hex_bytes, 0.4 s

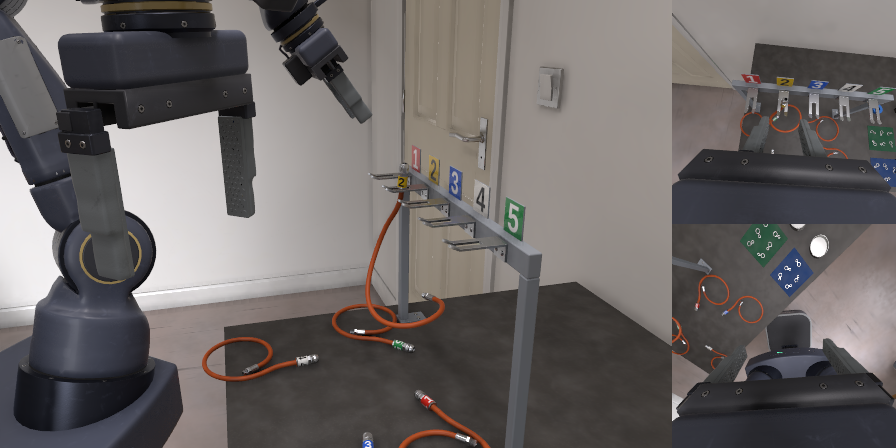R -104 117 344, 0 100 0, -45 0 -89, 110. L 26 105 786, 56 82 12, 21 0 -98, 42. Camera 525, -1 33 94, 100 3 0

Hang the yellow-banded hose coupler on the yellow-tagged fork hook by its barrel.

done
